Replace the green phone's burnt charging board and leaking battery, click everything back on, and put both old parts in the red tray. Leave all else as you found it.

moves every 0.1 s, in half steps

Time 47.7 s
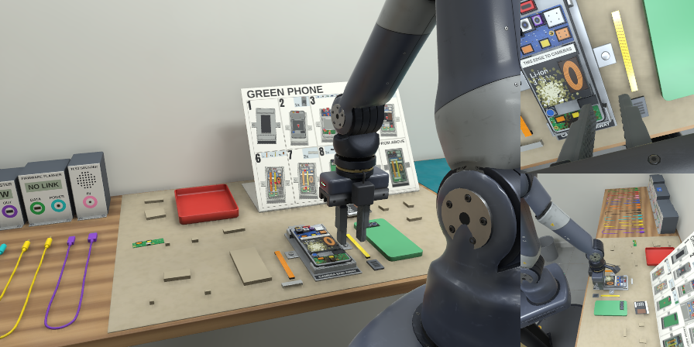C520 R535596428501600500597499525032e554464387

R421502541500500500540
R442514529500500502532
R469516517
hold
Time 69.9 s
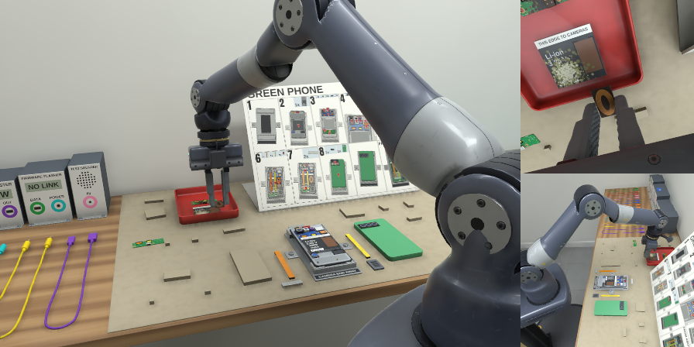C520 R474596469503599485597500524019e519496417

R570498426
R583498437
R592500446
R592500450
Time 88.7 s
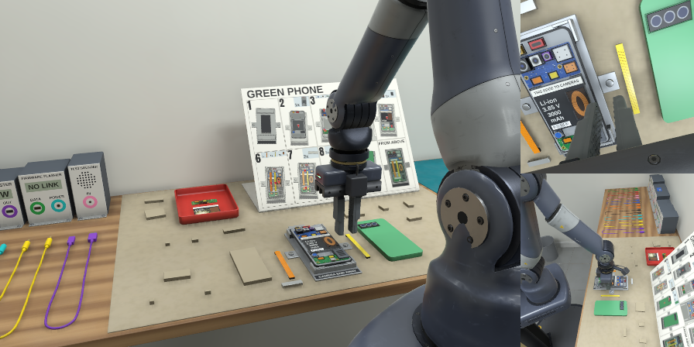C520 R538596438500600497597500525016e553467395

R523526564
R513536531498500498500
R505526512
hold
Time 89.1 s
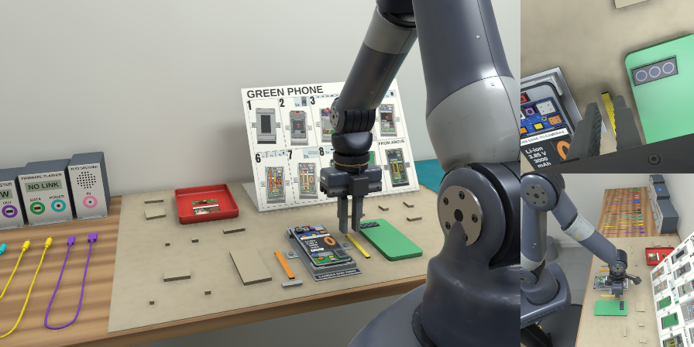C520 R541602447501600495597500525016e553472406

hold
hold
hold
hold
R500508498
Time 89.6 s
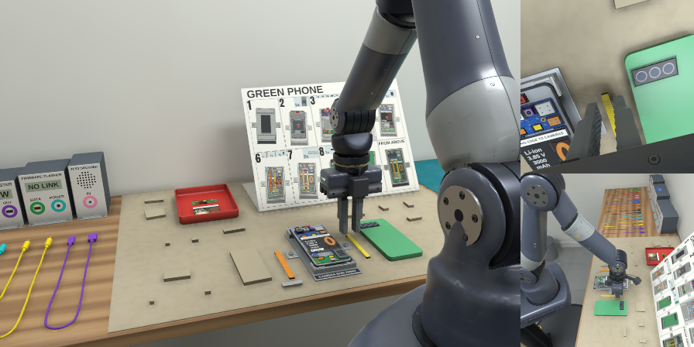C520 R541602447501600495597500525016e553472405

R500516498
R500514498
R502508498
R502504500
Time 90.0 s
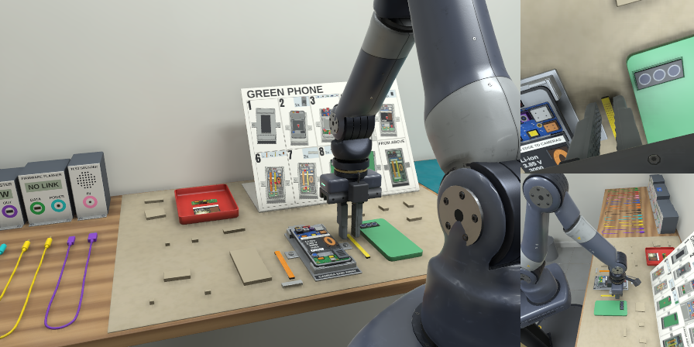C520 R541605447501600495597500525016e552473407

hold
R500500500
R500500500500500500497
hold
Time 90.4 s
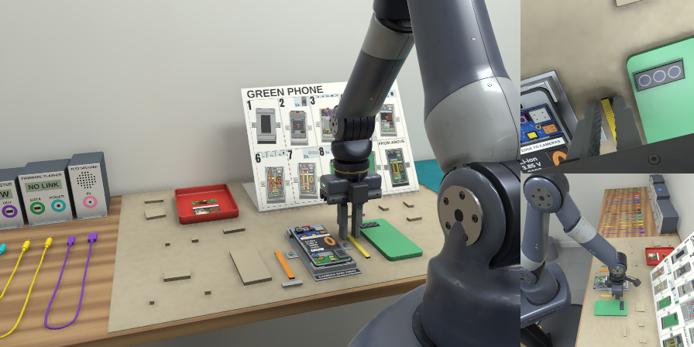C520 R541606447501600495597500525014e552473408

R500498498500500500497
R500498498500500502497
R502500500500500502497
R502500500
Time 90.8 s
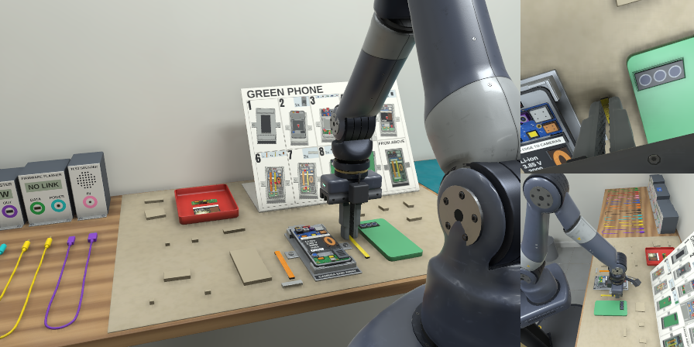C520 R541606447501600495597501525008e552473408

R500500500500500498497
hold
hold
hold
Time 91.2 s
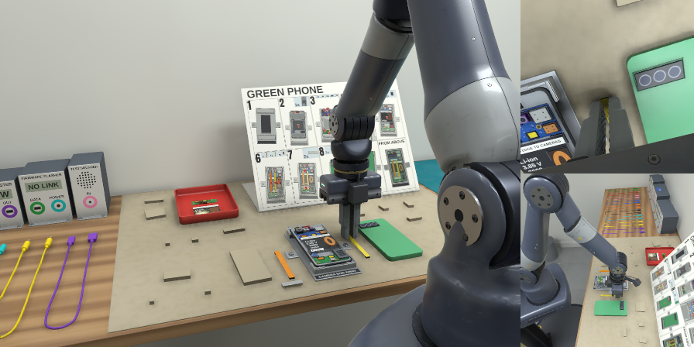C520 R541606447502600495597500525007e552473408

R500484498
R494466497
R471456488
R444456480
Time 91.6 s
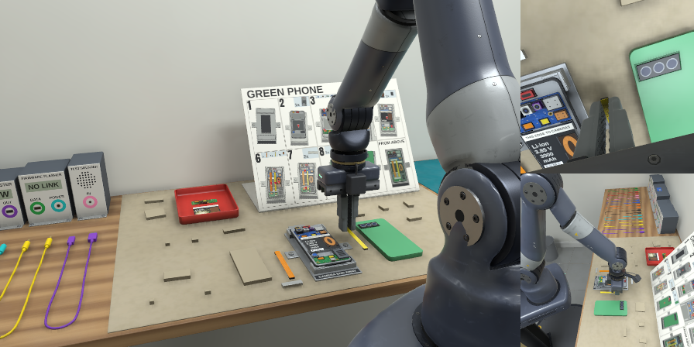C520 R539600446501600495597500524007e552470403

R428474474
R428498474
R450514482
R475520492
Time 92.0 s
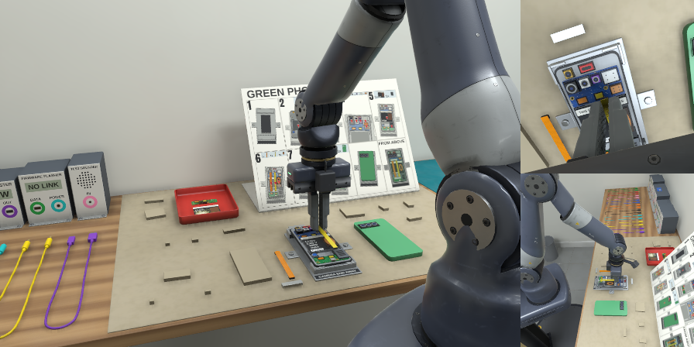C520 R525597441502600495597499525007e545470399

R492516497
hold
hold
R502498500
hold
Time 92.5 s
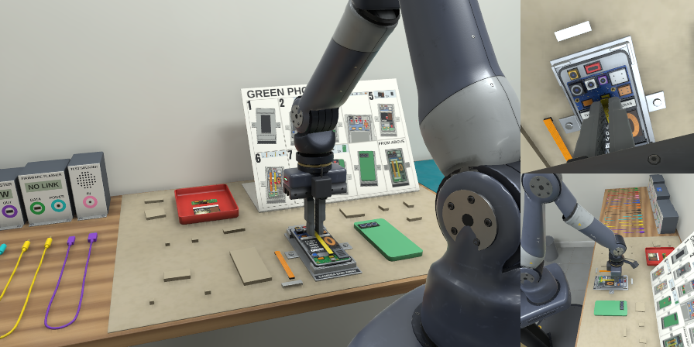C520 R523600441501600495597500525007e544471400

hold
hold
R502498500
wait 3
R502504500
R502508500
hold
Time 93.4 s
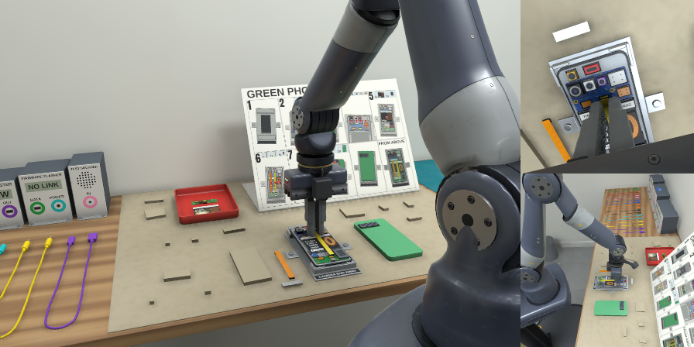C520 R523600441501600495597500525007e544471401

hold
hold
R500500498500498500505
hold
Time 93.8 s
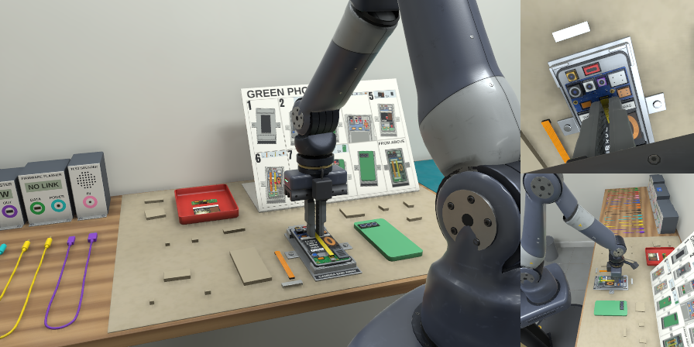C520 R523601441502600495597500525011e544471401

R502500500
hold
hold
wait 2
R500494500
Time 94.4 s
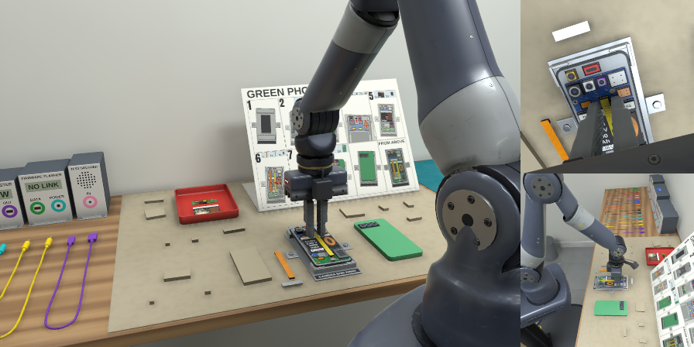C520 R523601441502600495597500525012e544471401

R500490498
R501492490502500502500
R502496480504500502494
R503500466506500502500
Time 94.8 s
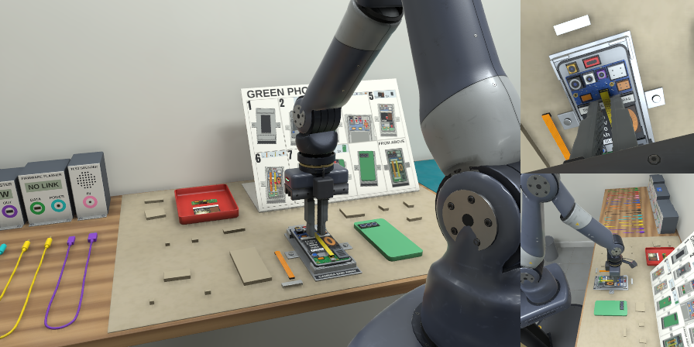C520 R523599439501600496597500525007e545470398

R503500458506500502500
R501500468504500502500
R502500480
hold
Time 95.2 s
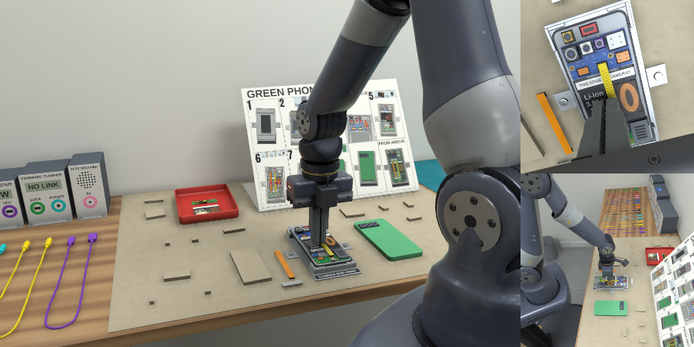C520 R524599432500600500597500525002e545468394

hold
R500500500
hold
R500500498502500500500
hold
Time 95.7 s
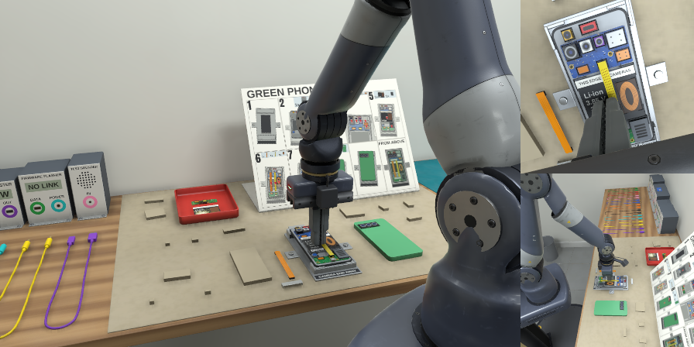C520 R523600431500600500597500525002e545467394

R502504500
R502516502
R502518500
hold
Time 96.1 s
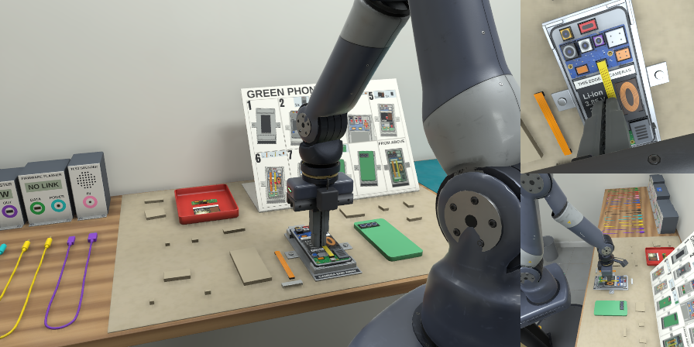C520 R524600431500600501597500525002e545468394

hold
R502500500
R498488498
R473476486
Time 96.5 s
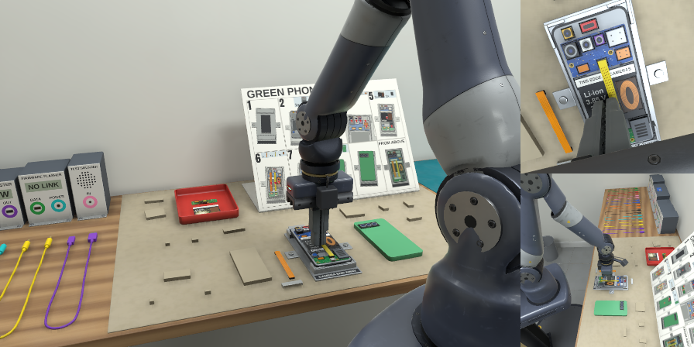C520 R523600431500600500597500525002e545468393

R445474470500500500516
R431490462
R433510463
R454526476
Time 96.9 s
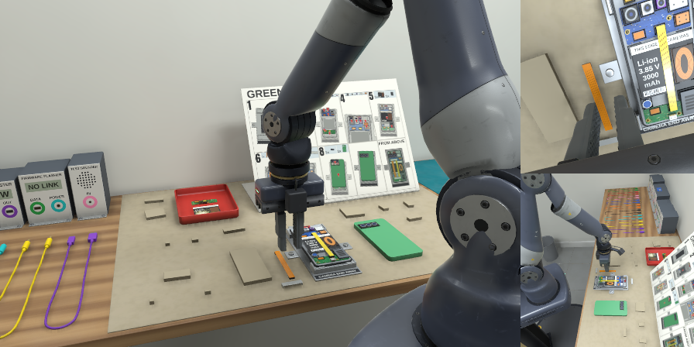C520 R508598423501600501597499525018e540467389

R481532490
R496520498
hold
hold
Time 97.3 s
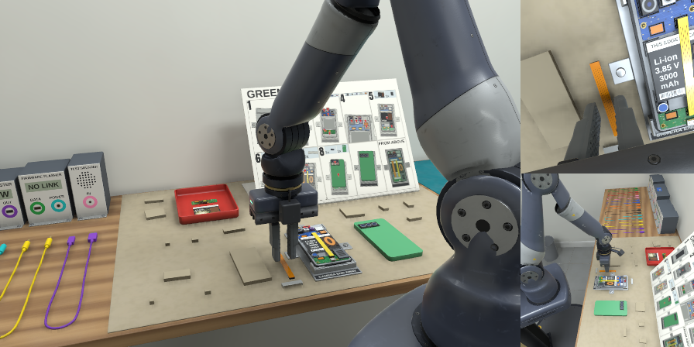C520 R507602423500600500597500525018e536469391

R502508500
R502516500
R500516500
R500510500
